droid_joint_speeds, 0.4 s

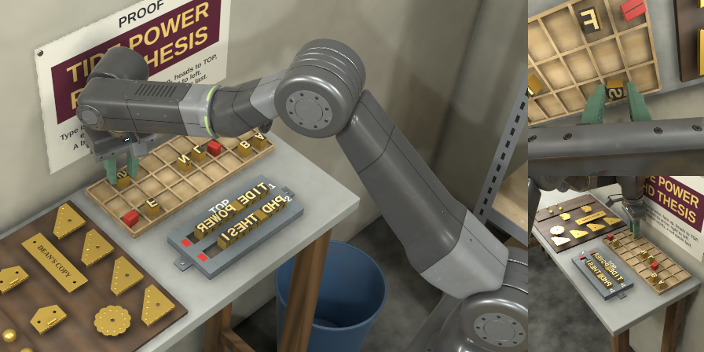R joints -16 55 51 -2 71 39, 722 111 39, 5 -2 -100, 38 92 0, 27. Torso joints 407. Camera -40 883 1149, 37 -60 -71, -80 -59 8

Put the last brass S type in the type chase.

[0.00, 0.01, 0.02, 0.00, -0.03, 0.01, 0.75, 0.000]
